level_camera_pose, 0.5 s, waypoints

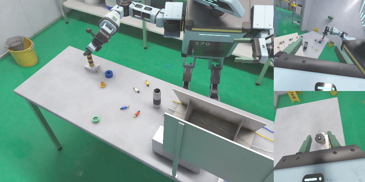R -372 920 1203, -63 73 28, 41 0 91, 54. L 425 692 863, -98 7 18, 17 -14 98, 110. Camera 1073, -4 74 67, 100 6 0
R407730551437573528541500591054 L606673466402507518517486598110

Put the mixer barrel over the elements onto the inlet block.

R415723545436573526538500593069
